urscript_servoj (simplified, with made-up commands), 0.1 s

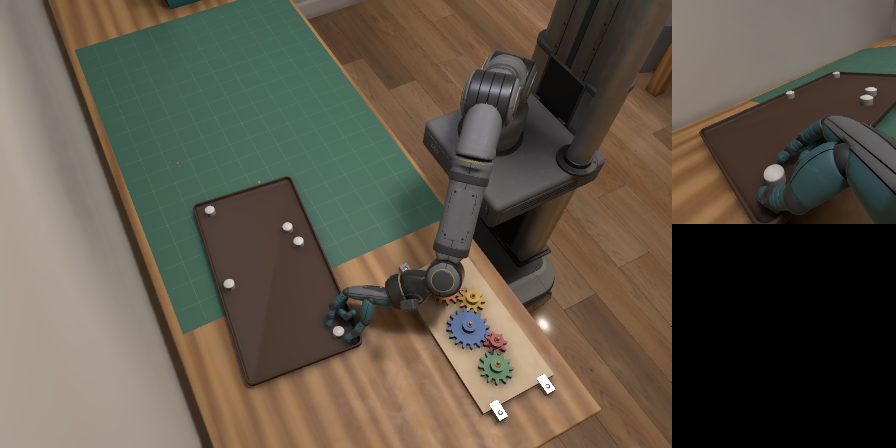R joints -37 50 7 85 88 -55 14, 593 282 18, 75 32 -58, 40 -92 0, 19, tips 13 17 105, 13 61 106, 5 37 62. Torso joints 446. Base. Camera 784 670 1010, -24 -50 -83, -89 45 -1
servoj([-0.6526, 0.8705, 0.1210, 1.4855, 1.5356, -0.9569, 0.2405])
rq_move(196)
set_thumb([0.013, 0.017, 0.105])
set_index([0.013, 0.061, 0.106])
set_middle([0.005, 0.037, 0.062])
set_torso([0.446])
set_base([0.000, 0.000, 0.0000])

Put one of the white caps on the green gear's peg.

servoj([-0.6526, 0.8701, 0.1205, 1.4874, 1.5344, -0.9560, 0.2424])
rq_move(212)
set_thumb([0.013, 0.021, 0.105])
set_index([0.013, 0.056, 0.106])
set_middle([0.005, 0.037, 0.061])
set_base([0.000, 0.000, 0.0001])
